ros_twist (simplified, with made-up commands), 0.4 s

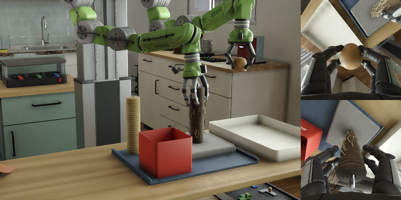R 589 84 206, 12 7 -99, -48 88 0, 59, tips 18 -38 146, 18 38 146, -18 38 146, -18 -37 146. L 590 294 326, 0 0 -100, -71 -70 0, 33, tips 19 24 145, 18 -24 145, -18 -24 145, -18 25 146. Base. Camera 1865 -860 556, -85 49 -22, 50 87 -1

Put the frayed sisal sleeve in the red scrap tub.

right_twist: {linear: {x: 0.001, y: -0.001, z: -0.001}, angular: {x: 0.00, y: 0.00, z: 0.00}}
right_gripper: {position: 0.050}
right_thumb: {thumb_x: 0.000, thumb_y: 0.014, thumb_z: 0.000}
right_index: {index_x: 0.000, index_y: -0.013, index_z: 0.000}
right_middle: {middle_x: 0.000, middle_y: -0.013, middle_z: 0.000}
right_ring: {ring_x: 0.000, ring_y: 0.013, ring_z: 0.000}
left_twist: {linear: {x: 0.000, y: 0.000, z: 0.000}, angular: {x: 0.00, y: 0.00, z: 0.00}}
left_gripper: {position: 0.018}
left_thumb: {thumb_x: 0.000, thumb_y: 0.000, thumb_z: 0.000}
left_index: {index_x: 0.001, index_y: -0.001, index_z: 0.000}
left_middle: {middle_x: 0.000, middle_y: 0.000, middle_z: 0.000}
left_ring: {ring_x: 0.001, ring_y: 0.000, ring_z: 0.000}
cmd_vel: {linear: {x: 0.000, y: 0.000}, angular: {z: 0.000}}
